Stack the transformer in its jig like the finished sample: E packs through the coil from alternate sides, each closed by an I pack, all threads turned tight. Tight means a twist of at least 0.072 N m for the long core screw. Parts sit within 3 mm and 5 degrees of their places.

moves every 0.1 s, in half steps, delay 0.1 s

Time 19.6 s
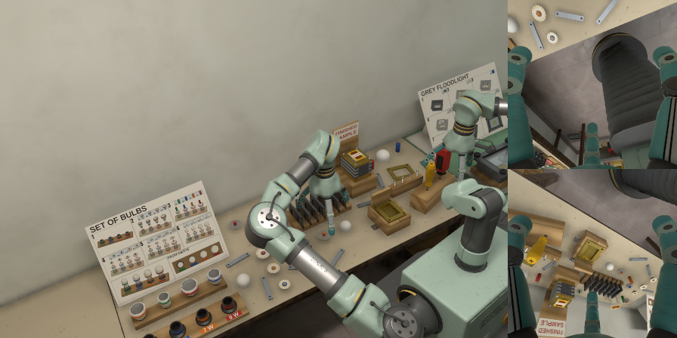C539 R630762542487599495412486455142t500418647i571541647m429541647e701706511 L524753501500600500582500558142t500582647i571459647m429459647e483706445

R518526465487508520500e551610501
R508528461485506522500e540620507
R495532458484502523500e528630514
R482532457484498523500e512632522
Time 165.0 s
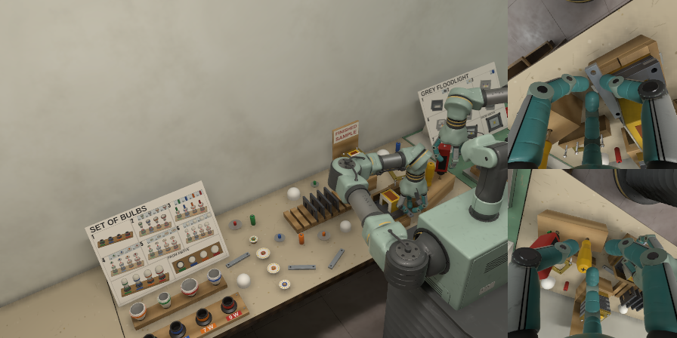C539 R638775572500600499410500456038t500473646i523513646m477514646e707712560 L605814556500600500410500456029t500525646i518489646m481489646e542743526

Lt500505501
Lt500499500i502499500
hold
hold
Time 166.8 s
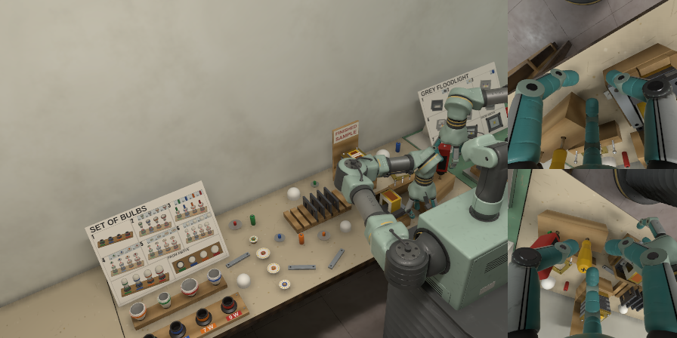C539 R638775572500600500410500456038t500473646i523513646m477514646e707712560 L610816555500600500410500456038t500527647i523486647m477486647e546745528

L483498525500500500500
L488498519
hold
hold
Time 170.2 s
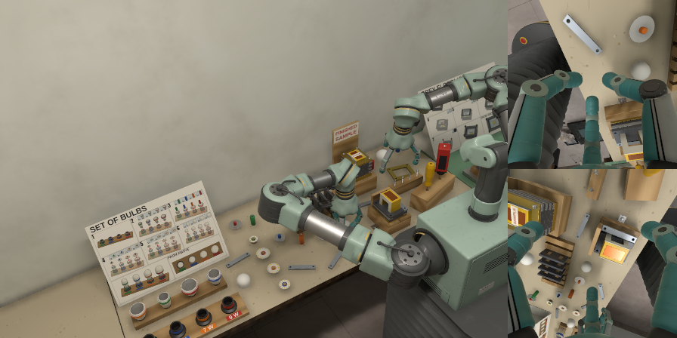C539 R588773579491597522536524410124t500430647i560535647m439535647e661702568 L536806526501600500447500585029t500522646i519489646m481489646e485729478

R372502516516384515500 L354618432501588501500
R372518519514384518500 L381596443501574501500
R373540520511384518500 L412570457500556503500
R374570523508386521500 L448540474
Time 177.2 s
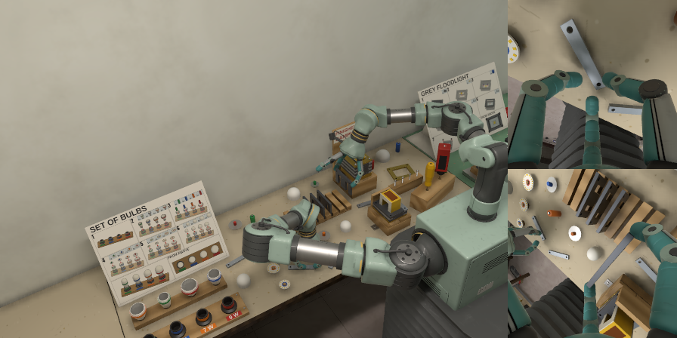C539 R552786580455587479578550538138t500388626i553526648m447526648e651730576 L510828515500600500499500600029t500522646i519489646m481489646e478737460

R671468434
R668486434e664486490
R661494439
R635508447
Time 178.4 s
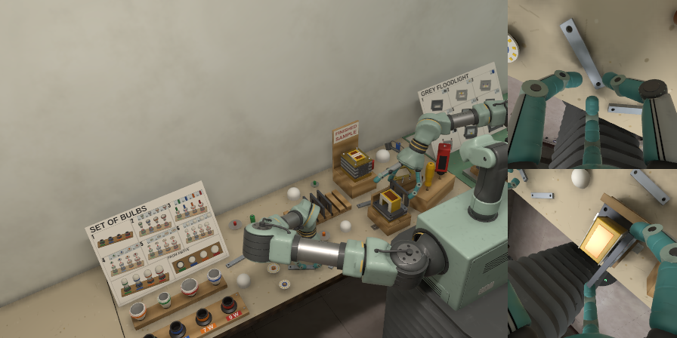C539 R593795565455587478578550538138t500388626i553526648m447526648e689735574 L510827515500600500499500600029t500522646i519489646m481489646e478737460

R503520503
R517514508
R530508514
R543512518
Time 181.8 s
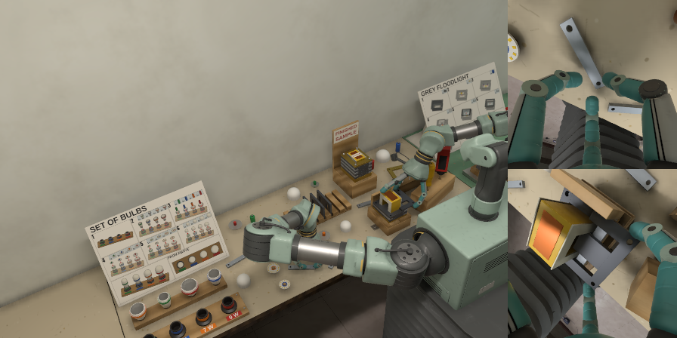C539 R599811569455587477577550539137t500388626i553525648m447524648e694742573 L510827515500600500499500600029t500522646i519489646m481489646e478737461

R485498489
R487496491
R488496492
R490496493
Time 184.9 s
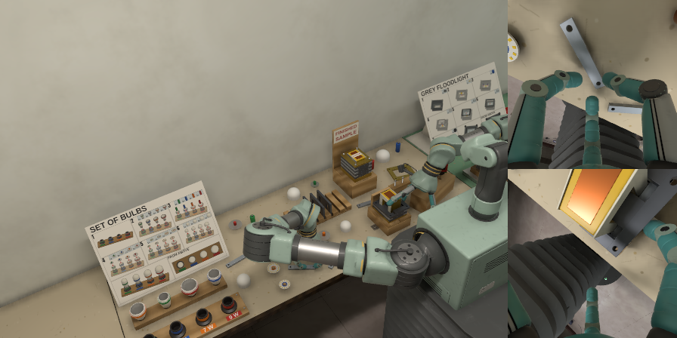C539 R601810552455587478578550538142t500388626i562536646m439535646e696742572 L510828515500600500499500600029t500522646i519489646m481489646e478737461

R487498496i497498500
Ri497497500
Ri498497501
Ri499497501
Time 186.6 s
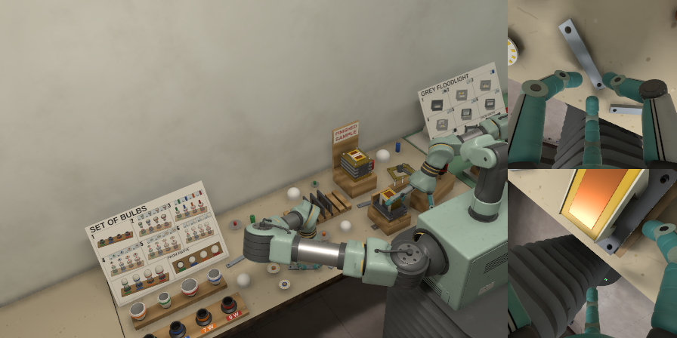C539 R601810553455587478578550538142t500388626i562535646m439535646e696742572 L510829514500600500504500600029t500522646i519489646m481489646e478738461

L500526497500508500500
hold
L501504499501502501500
hold
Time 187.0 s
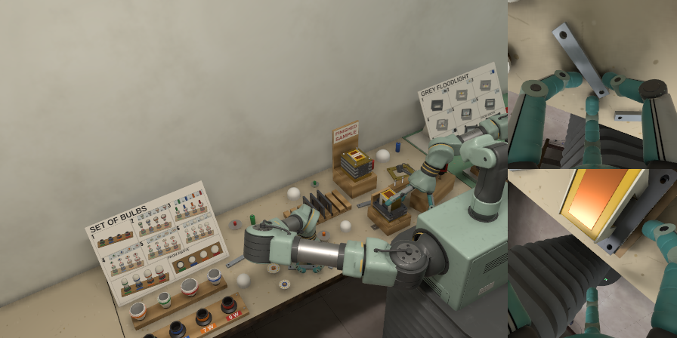C539 R601810553455587478578550538142t500388626i562535646m439535646e696742572 L510833514500600500507500600029t500522646i520489646m481489646e478740461

hold
hold
Lt500497500i497502500m502502500
Lt500496500i496502500m503502500
Lt500496500
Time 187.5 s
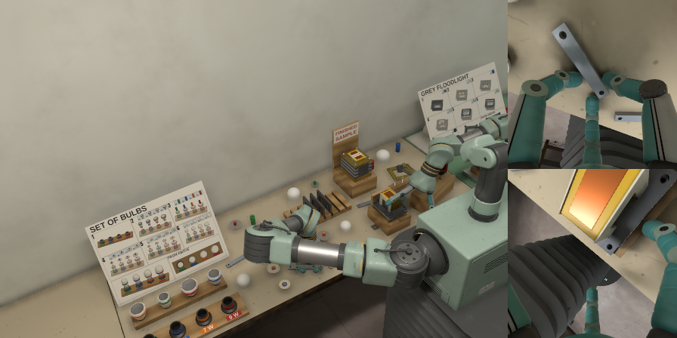C539 R601810553455587478578550538142t500388626i562535646m439535646e696742572 L510833514500600500507500600027t500521646i519489646m481489646e478740461

Lt500498500i496502500m503502500
Lt500501500i496502500m504502500
Li496503500
Li496503500m504503500
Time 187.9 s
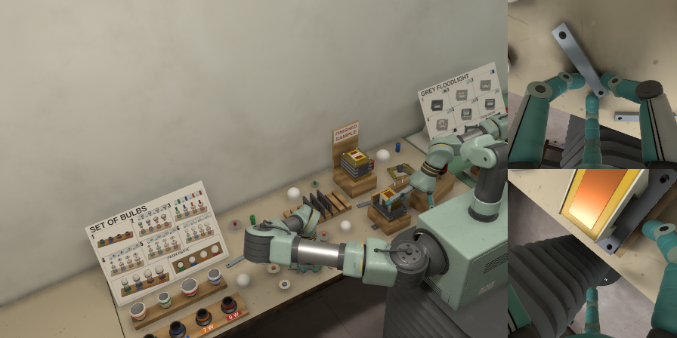C539 R601810553455587478578550538142t500388626i562535646m439535646e696742572 L510833514500600500507500600022t500521647i515491647m484490647e478740461

Li495503500m504503500
Li495503500m504503500
Li495504500m505503500
Li495504500m505503500
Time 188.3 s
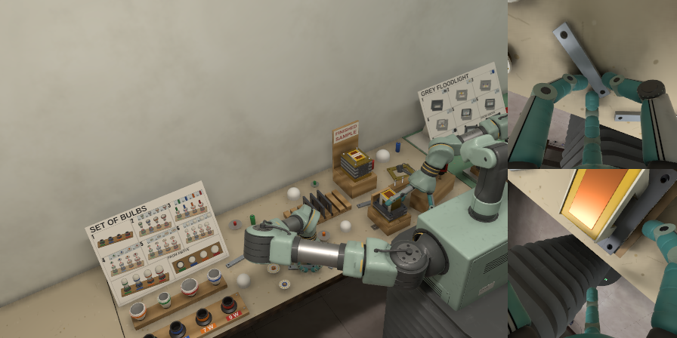C539 R601810553455587478578550538142t500388626i562535646m439535646e695742572 L510833514500600500507500600017t500522647i511493647m488493647e478740461

Li494504499m505503499
Li494505498m505504499
Li497503498m502502499
Lt500485494i484510489m515510490
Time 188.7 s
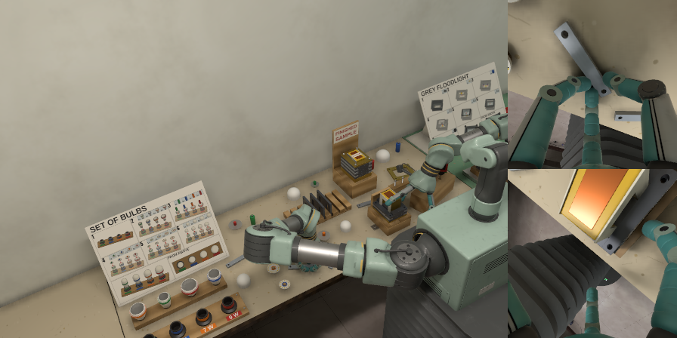C539 R601810553455587478578550538142t500388626i562535646m439535646e695742572 L510833514500600500507500600011t500523647i507495647m493495647e478740461

Lt500474486i471518475m528517476
Lt500466479i464522463m535521464
Lt500468480i466521464
Lt500475485i467520466m533519467
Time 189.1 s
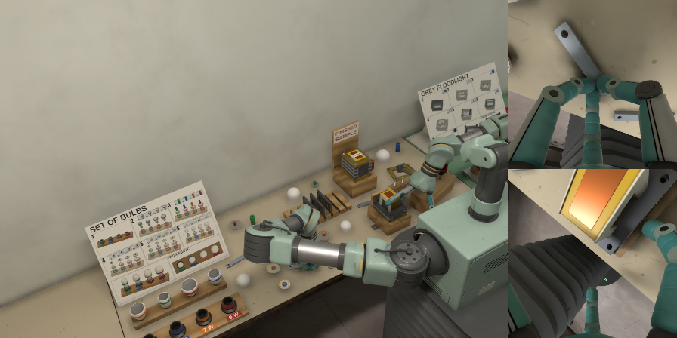C539 R601810553455587478578550538142t500388626i562535646m439535646e695742572 L510832514500600501507499600002t500516644i504497645m495497645e478740461

Lt500474484i467520465m533519466
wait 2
R501486499 L500492497
R501470499 L501476496t500474483
R501440499 L503444497
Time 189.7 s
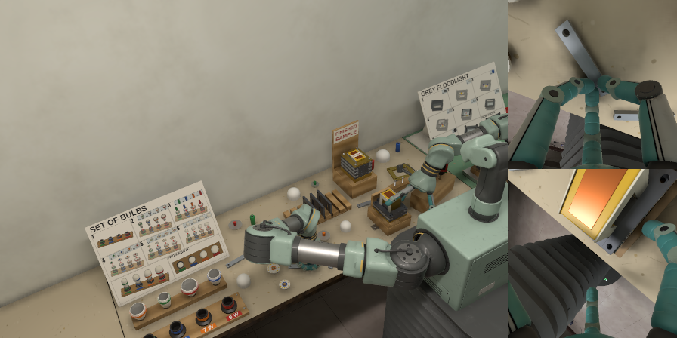C539 R601810553455587478578550538142t500388626i562535646m439535646e696742572 L510832514500600500507500600002t500516644i504497645m495497645e478739461

R504412498501500499500 L510412501500504500500e504446496
R520388508504500493500 L532386513500512500500
R542374517508500485500 L562374524500524500500
R577368535511500473500 L601368541500540500500
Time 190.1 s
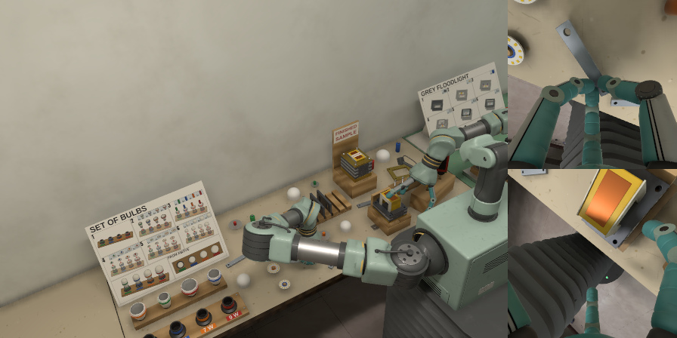C539 R602797554456588479579548538142t500388626i562535646m439535646e698733571 L512820515500600500510500600003t500516644i504497646m495497645e478731461

R604366549518500462500 L631370552500552500500
R627370559522500452500e536390454 L651386563499560501500
R637380563523500448500e530394452 L663408565499564501500
R635406563523500448500e525410455 L666440565500566500500
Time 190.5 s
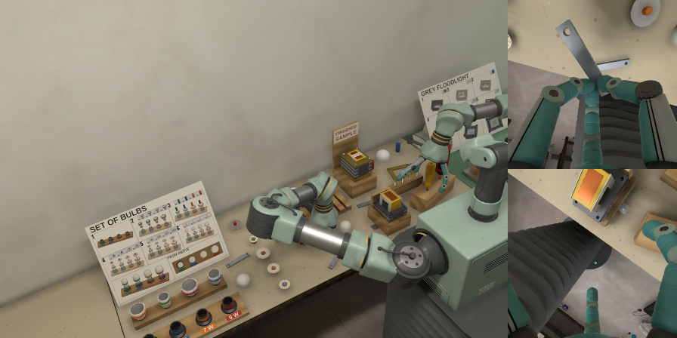C539 R620776563477597489587526543142t500388626i562535646m439535646e704718564 L533800525500600500539500592003t500516644i504497646m495497645e487719477

R621432557521500454500 L667466566499566499500
R593460544517500464500 L667484566500566497500
R564480528512500475500 L667494566500566497500
R535492515506500484500 L664500566501566499500
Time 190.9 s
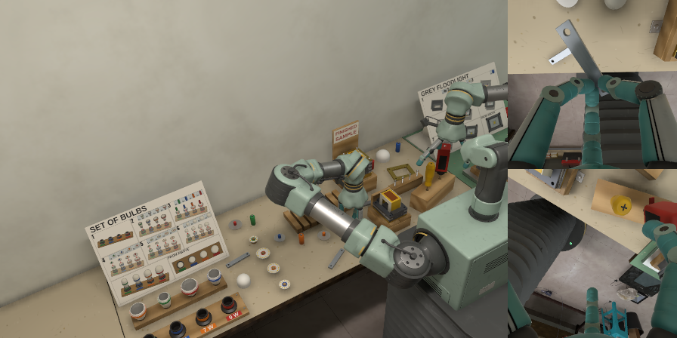C539 R635768570495600498590506544142t500388626i562535646m439535646e708710559 L555796534500600500565501576003t500516645i504497646m495497645e503715498

L657506562501564499500
L634524552501554499500
L605542539501542499500
L566550522501528499500
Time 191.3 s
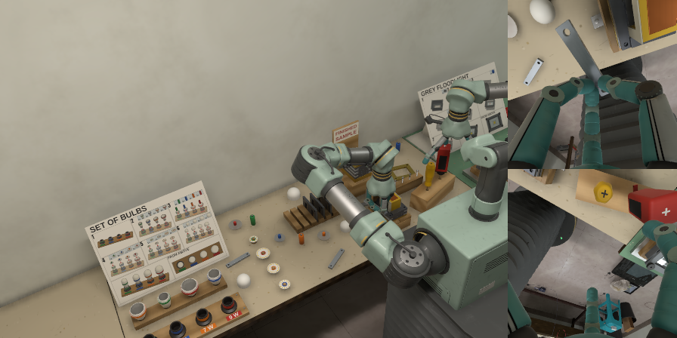C539 R639768572500600499590500544142t500388626i562535646m439535646e708709559 L578798543500600499585501552003t500516645i504497646m495497645e521717513

L534548510
L513532504
hold
hold
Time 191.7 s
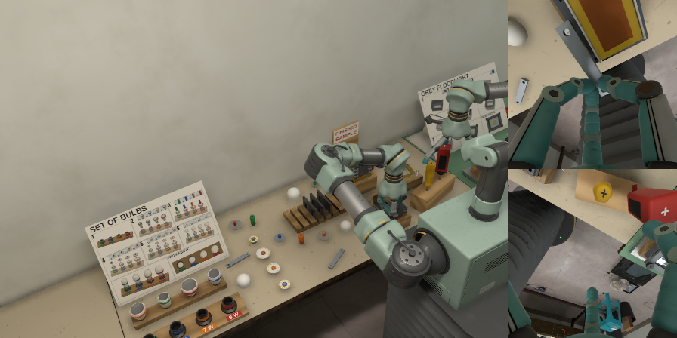C539 R639768572500600499590500544142t500388626i562535646m439535646e708709559 L584805546500600500590500544003t500516645i504497646m495497645e525721517

hold
hold
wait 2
L497498494
R497498494
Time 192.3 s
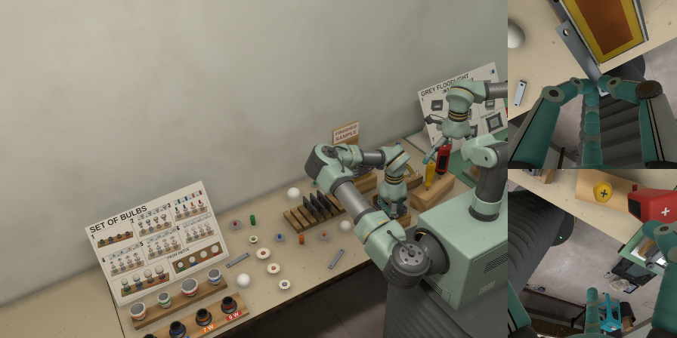C539 R639768572500600499590500544142t500388626i562535646m439535646e708709559 L585806546500600500590500544003t500516645i504497646m495497645e525722517

L496498496
hold
hold
hold
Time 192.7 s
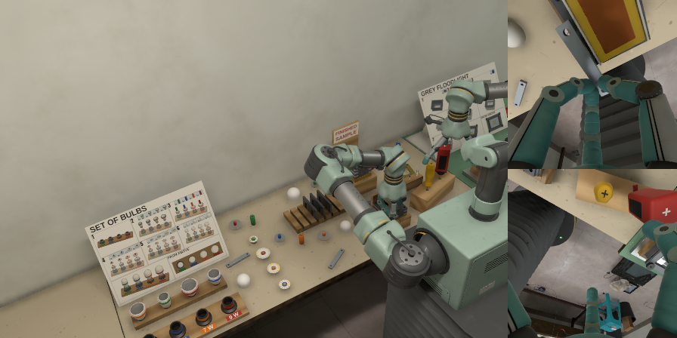C539 R638768572500600499590500544142t500388626i562535646m439535646e707709559 L584806546500600500590500544003t500516645i504497646m495497645e525722517

L503504497
L506512500501502501500
L506522500
L506528500
R499496499 L501528499
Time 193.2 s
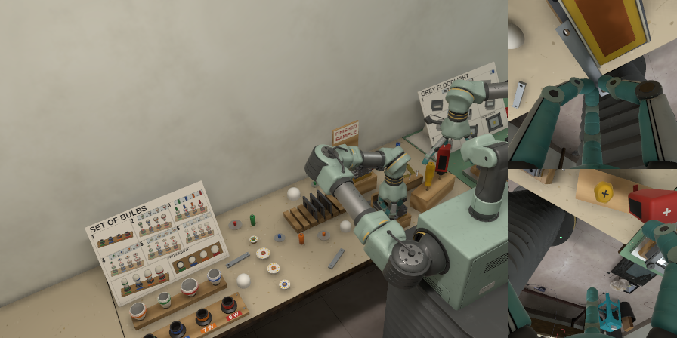C539 R638768572500600499590500544142t500388626i562535646m439535646e707709559 L585808546500600500590500543003t500516645i504497646m495497645e526723518

L500522497
hold
hold
hold
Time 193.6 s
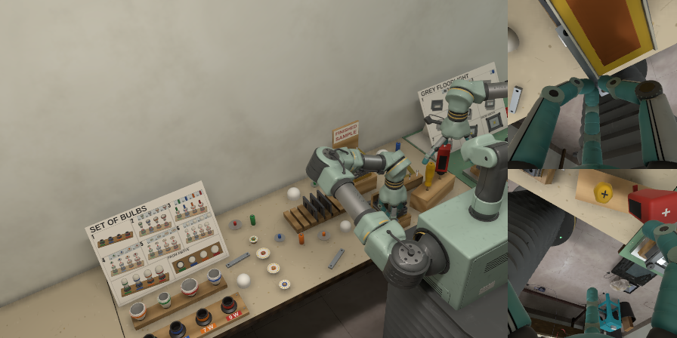C539 R638768572500600499590500544142t500388626i562535646m439535646e707709559 L585811546500600500590500543003t500516645i504497646m495497645e526725519

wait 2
L500500497i467520466m532519467
Lt500481489i477514478m523514478
Lt500497498i499501495m501501495
Lt500509502i517491501m484491501
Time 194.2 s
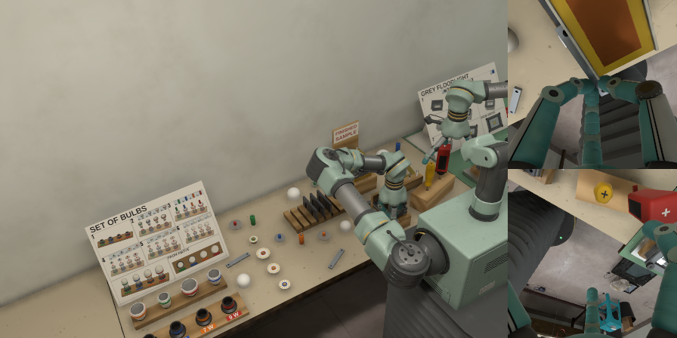C539 R638768572500600499590500544142t500388626i562535646m439535646e707709559 L585812546500600501590500543005t500516644i506496644m494496644e526725519

Lt500512502i518490502m482490502
Lt500514503i516491503
Lt500510502
Lt500502500
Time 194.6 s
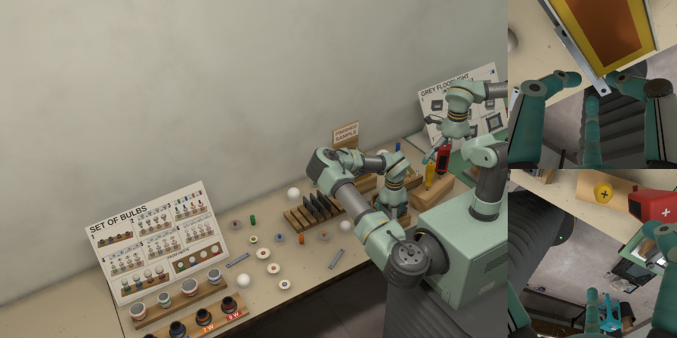C539 R638768572500600499590500544142t500388626i562535646m439535646e707709559 L585812546500600500590500543038t500530647i522487647m478487646e526726519

Lt500498500
hold
Lt500498500
hold
L498496496
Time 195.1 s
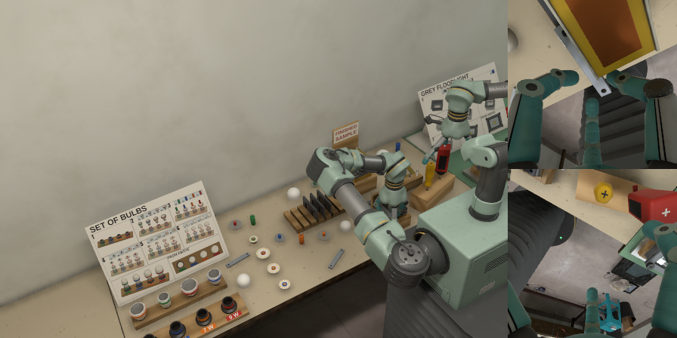C539 R638768572500600499590500544142t500388626i562535646m439535646e707709559 L585812546500600500590500543039t500528647i523486647m477486646e526726519

L502498489
L509500478
L515504463499498499500e506498503
L520506451e507502504
L505508450
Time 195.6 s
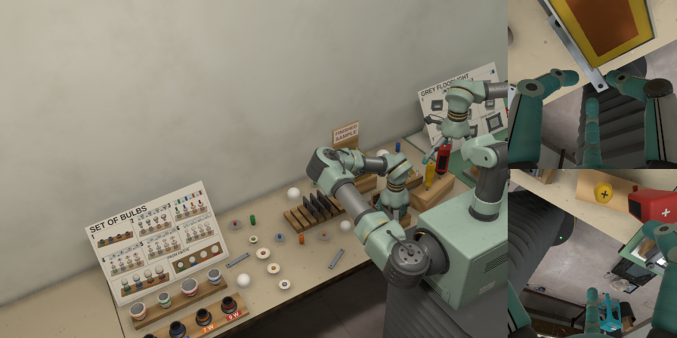C539 R638768572500600499590500544142t500388626i562535646m439535646e707709559 L587812542500600500590500544039t500527647i523486647m477486646e527725519

L488506457
L474504479
L470502503
L474500522
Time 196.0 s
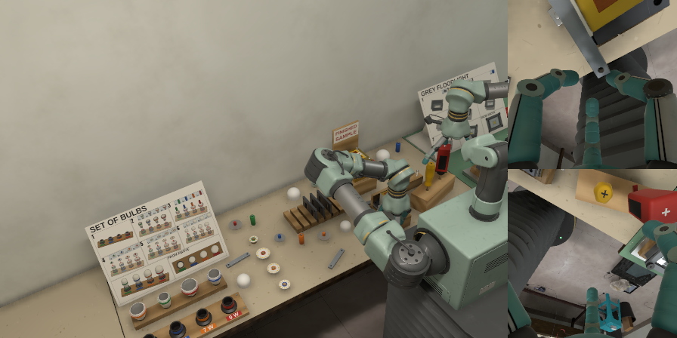C539 R638768572500600499590500544142t500388626i562535646m439535646e707709559 L585814538500600500590500544039t500528647i523486647m477486646e524726517

L477498534
L480498533
L483498531
L488498522t500499500
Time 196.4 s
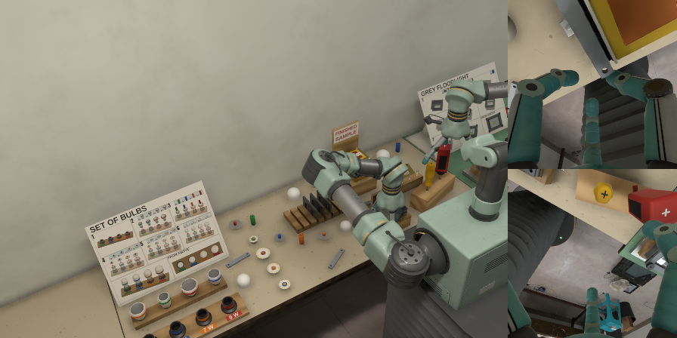C539 R638768572500600499590500544142t500388626i562535646m439535646e707709559 L582814543500600499590500544039t500527647i523486647m477486646e523726517

L492498515
hold
hold
hold
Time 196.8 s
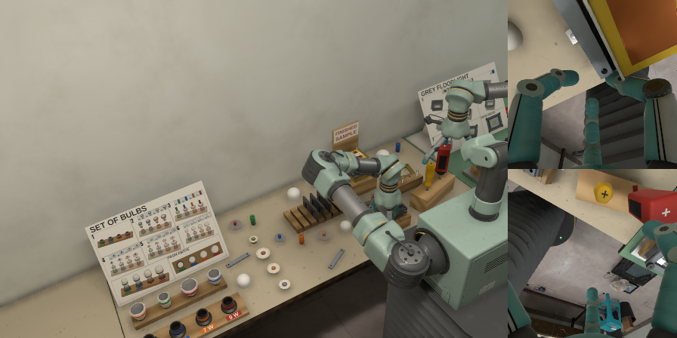C539 R638768572500600500590500544142t500388626i562535646m439535646e707709559 L581814545500600499590500544038t500526647i523486647m477486646e523726517

L500498497
L502498491t500501500
L505498486
L505498486
hold
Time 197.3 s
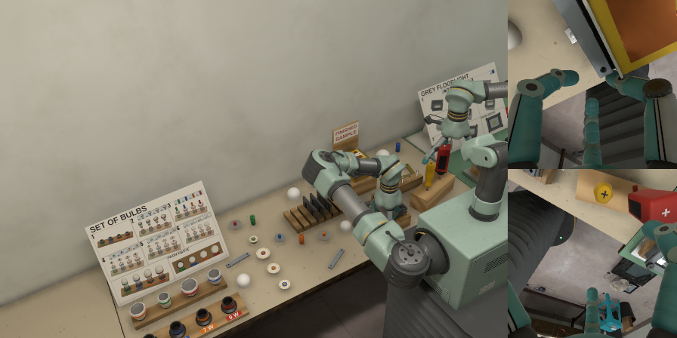C539 R638768572500600499590500544142t500388626i562535646m439535646e707709559 L581814544500600500590500544038t500527647i523486647m477486646e523726517

hold
hold
hold
L498486496t500504500i504498500m496498500
L496470496t500513500i511494500m489494500
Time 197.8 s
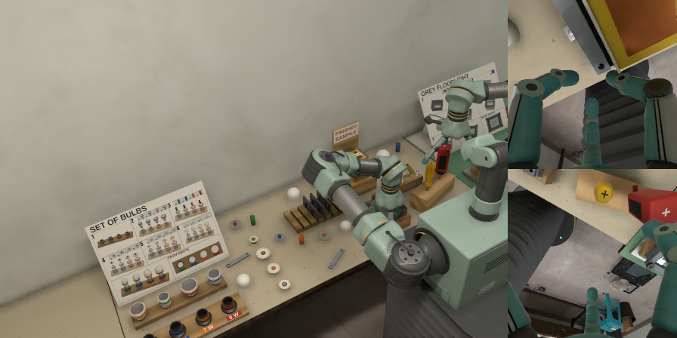C539 R638768572500600499590500544142t500388626i562535646m439535646e707709559 L582813543500600499590500544043t500530647i525485647m475485646e523726517

L479440500503500497500t500520500i518490500m482490500
L456416503504500493500t500525500i522487500m478487500
L417406511508500485500t500526500i524486500m476486500
L382412517510500480500t500523500i521488500m479488500
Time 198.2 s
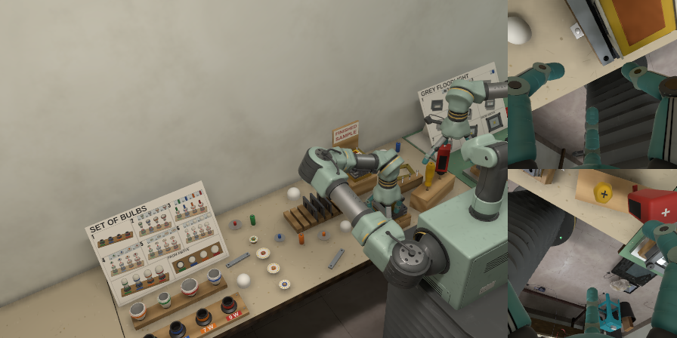C539 R639768572500600499590500544142t500388626i562535646m439535646e707709559 L577804544503600501590497544093t500556647i547473647m453473647e517720512

L355436528513500474500i514492499
L343460538516500471500
L344482552516500468500
L349494565516498468500
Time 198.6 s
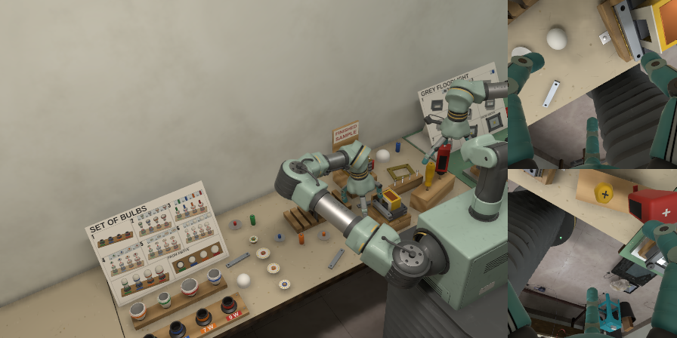C539 R638768572500600500590500544142t500388626i562535646m439535646e707709559 L555796550517598508588481543123t500570647i560465647m440466647e498721495

L359498583517498469500
L367502595516498471500
L378510610516500471500
L388522617516500471500
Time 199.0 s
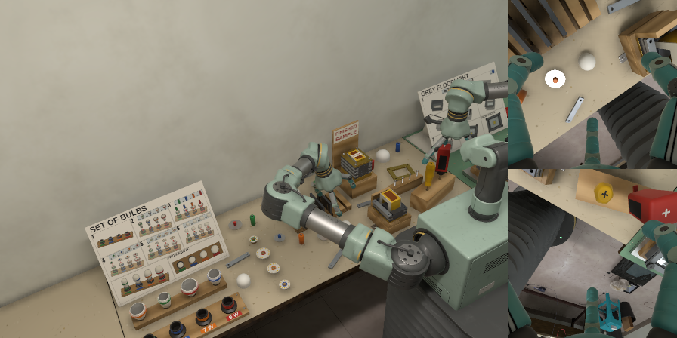C539 R638768572500600500590500544142t500388626i562535646m439535646e708709559 L535796564533593515583464542124t500570647i560465646m440465647e492730490

L406548606514500475500
L426568590513500480500
L452572559
L476560532507500493500
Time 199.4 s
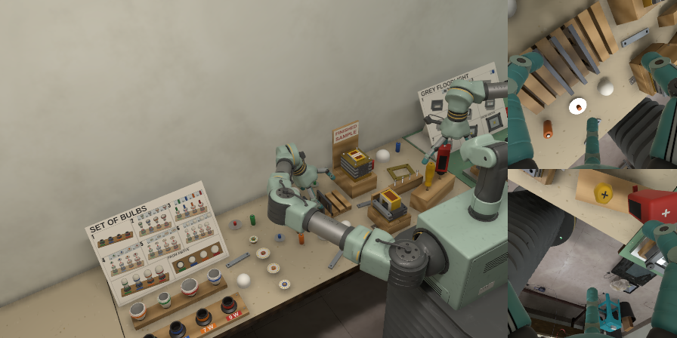C539 R638768572500600500590500544142t500388626i562535646m439535646e707709559 L523804579544587520578451539124t500570647i560465646m440465647e496742497

L491536513
hold
L500506497
L500500497
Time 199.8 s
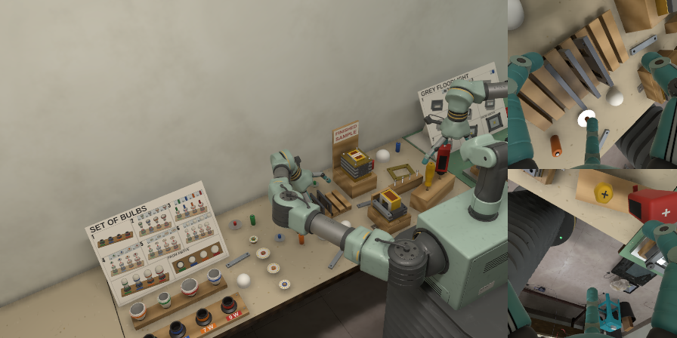C539 R638768572500600500590500544142t500388626i562535646m439535646e708709559 L522809581545586522578450538124t500570647i560465646m440465647e497746498

R500498497
hold
Lt500504501i499500500
Lt500512497
Lt500521491
Lt500526487
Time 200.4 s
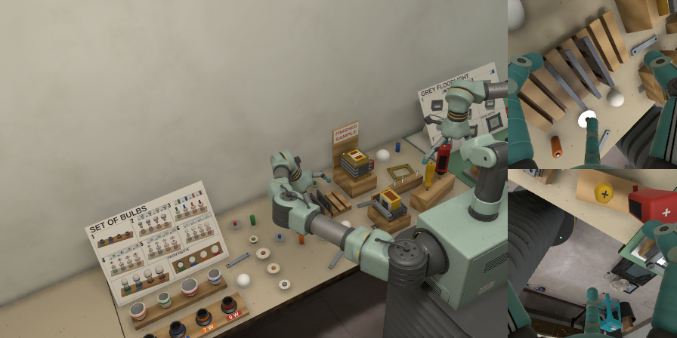C539 R638768572500600499590500544142t500388626i562535646m439535646e708709559 L522809581545586522578450538129t500578646i560465646m440465647e497746498

hold
Lt500511493
Lt500508494
Lt500509494
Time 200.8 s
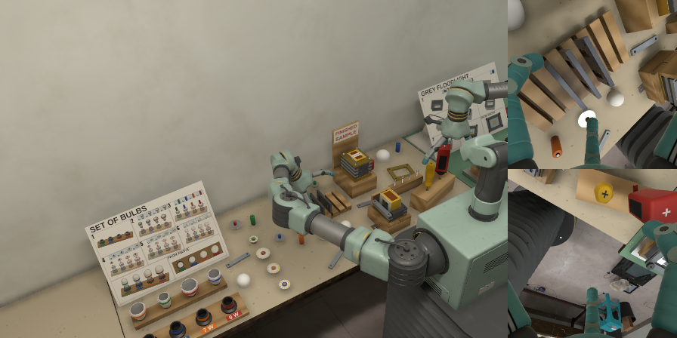C539 R638768572500600499590500544142t500388626i562535646m439535646e708709559 L522809581545587522578450538142t500601633i560465646m440465647e497746498

Lt500509494
hold
hold
hold
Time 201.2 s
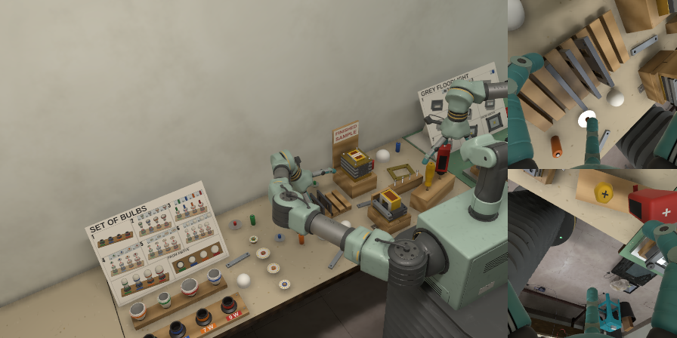C539 R638768572500600499590500544142t500388626i562535646m439535646e708709559 L522809581545587522578450538142t500612626i560465646m440465647e497746498

hold
L503498497
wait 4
L503512497
L503526497
L503540497
L501542496
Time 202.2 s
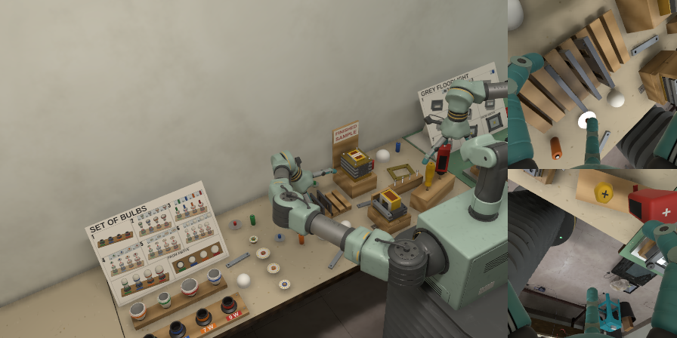C539 R638768572500600500590500544142t500388626i562535646m439535646e708709559 L522811581545587522578450538142t500612626i560465646m440465647e497748499

L501532496
hold
hold
L500500497
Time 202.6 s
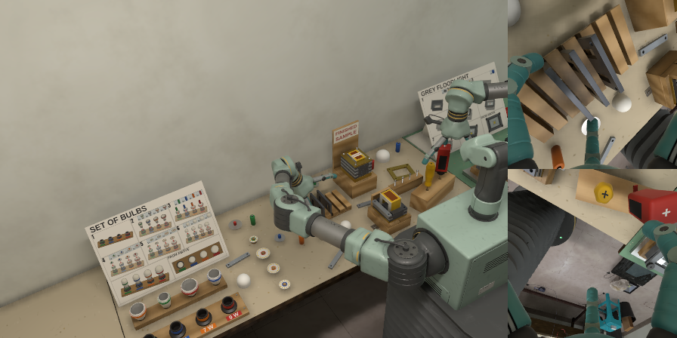C539 R638768572500600499590500544142t500388626i562535646m439535646e708709559 L522816581545586522578450538142t500612626i560465646m440465647e498750499

hold
hold
Li492505500m508505500
Li480512502m521512502
Li480512501m520512501
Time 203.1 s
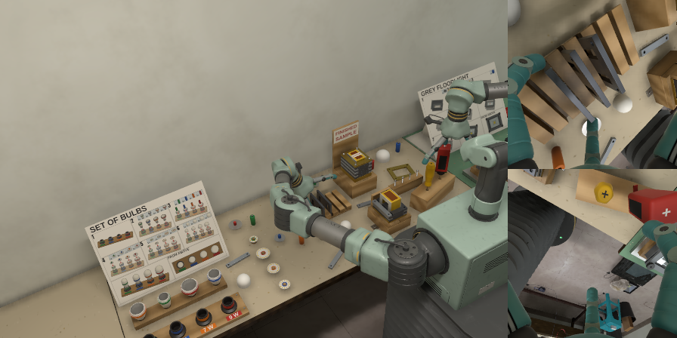C539 R638768572500600499590500544142t500388626i562535646m439535646e708709559 L522817582545587522578450538141t500612626i554469647m446470647e498751499

Li480511500m521511500
Li479509500m522508500
Li479507500
Lm522506500
hold
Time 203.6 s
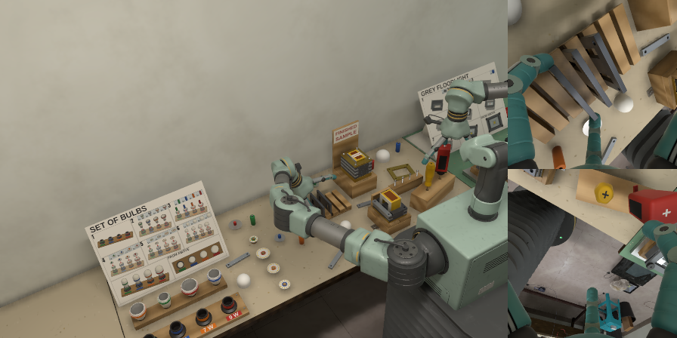C539 R638768572500600500590500544142t500388626i562535646m439535646e708709559 L522817581545587522578450538138t500612626i554473647m447474648e498751499

Lm521505499
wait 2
L504482498
L504466498
L504436498
L506406497
L515386492
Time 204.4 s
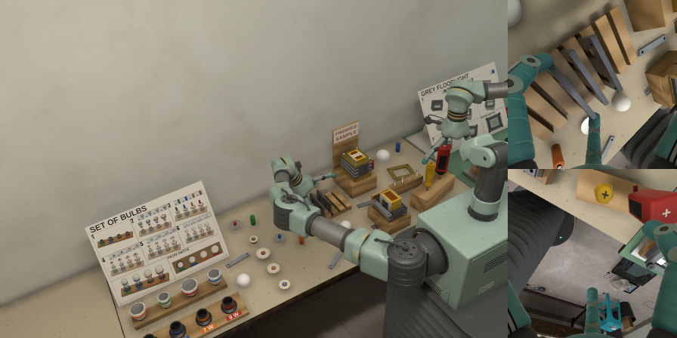C539 R638768572500600499590500544142t500388626i562535646m439535646e708709559 L522812582545586522578450538138t500612626i554474648m447474648e497747498

L533372484
L570368474
L606372461e495416485
L638394453
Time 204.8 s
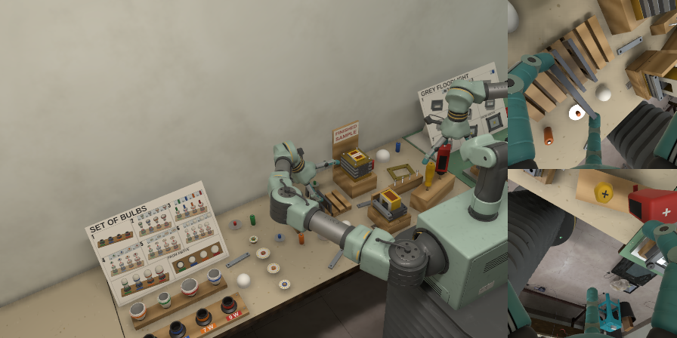C539 R638768572500600499590500544142t500388626i562535646m439535646e708709559 L530792579545586522578450538137t500612626i554474648m447474648e495735495

L658420446
L666450443
L670472441
L670486441
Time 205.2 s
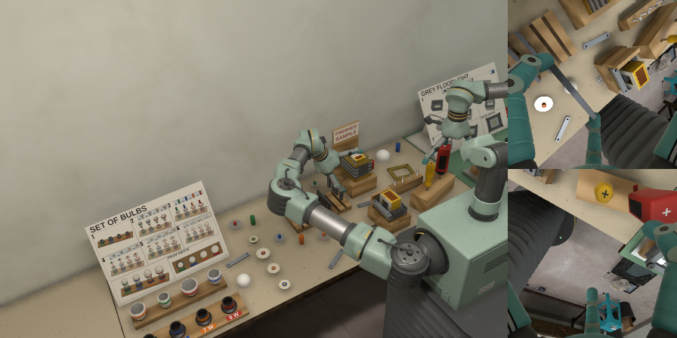C539 R638768572500600499590500544142t500388626i562535646m439535646e708709559 L551783573545587522578450538137t500612626i554475648m447474648e496727495

L669494443
L655500446
L635510453
L596532463
